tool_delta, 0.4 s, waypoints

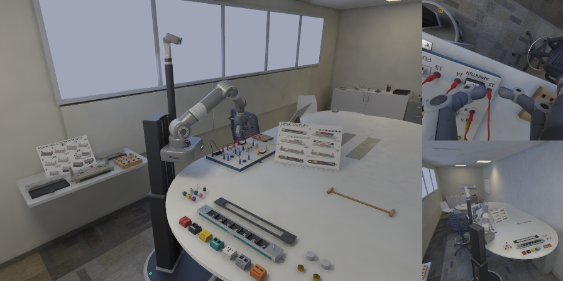R 234 708 2040, 4 100 8, 43 -9 90, 21, tips 0 -23 158, 30 124 157, 0 21 160, -30 124 157. Base. Camera 798, -1 35 94, 100 2 0

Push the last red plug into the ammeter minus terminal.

R502501350504500500501t500500500i500500500m500499500r500501500 B500500500
